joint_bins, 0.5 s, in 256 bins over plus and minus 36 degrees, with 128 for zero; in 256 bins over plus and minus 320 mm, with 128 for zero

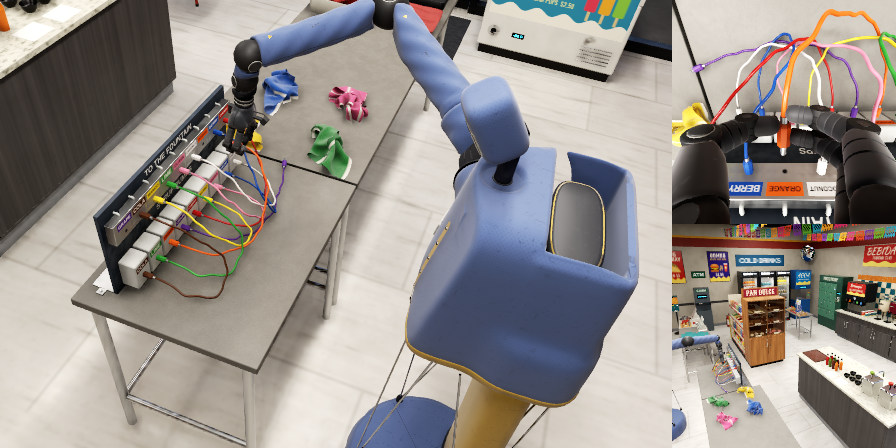R joints 116 45 -124 94 -71 12 55, 839 -382 269, 8 -2 -100, 12 99 -1, 8, tips 0 -16 157, 15 11 160, -15 17 160. Torso joints 762. Base. Camera 150 1082 1547, 16 -69 -71, -95 -30 8

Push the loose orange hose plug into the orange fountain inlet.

106 110 132 84 136 130 103 0 128 129 127 128 127 127 128 127 127 128 128 128 128
